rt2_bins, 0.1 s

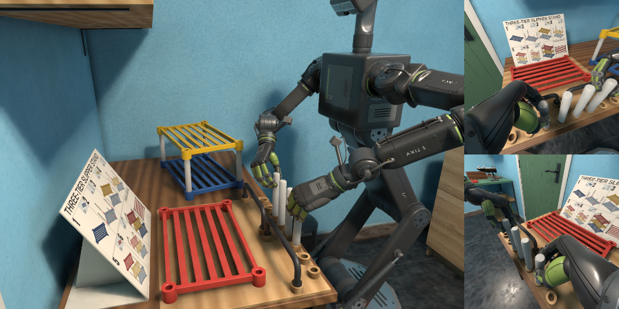R 379 141 146, -29 47 -83, 85 53 0, 15, tips 15 31 124, 21 60 126, 4 61 126, -12 54 122, -28 55 110. L 379 317 147, 0 -51 -86, -100 -1 0, 16, tips 15 -29 124, 21 -60 126, 4 -59 126, -13 -53 122, -28 -55 109. Base. Camera 739 1049 591, -22 -92 -34, -97 24 -2

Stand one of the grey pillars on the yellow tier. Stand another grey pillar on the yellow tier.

0 128 128 129 128 128 128 255 128 125 128 129 130 128 128 128 128 128 128 128 128 128 128 128 128 130 128 128 128 253 128 128 128 128 128 128 128 128 128 128 128 128 128 128 128 128 128 128
